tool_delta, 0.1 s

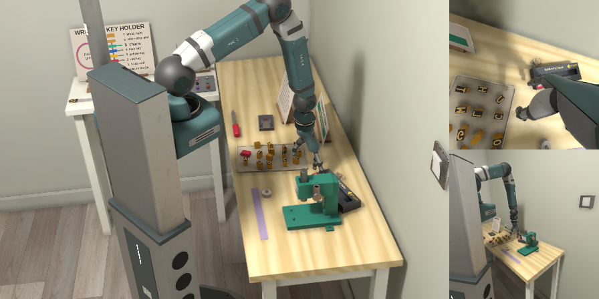R 166 1200 1657, -52 80 29, 70 60 -39, 83, tips 16 41 123, 23 123 116, 3 156 99. Base. Camera 1275, -4 57 82, 100 7 0

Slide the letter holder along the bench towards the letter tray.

R507485511500496495496t500501500i500501500m504493508 B500500500
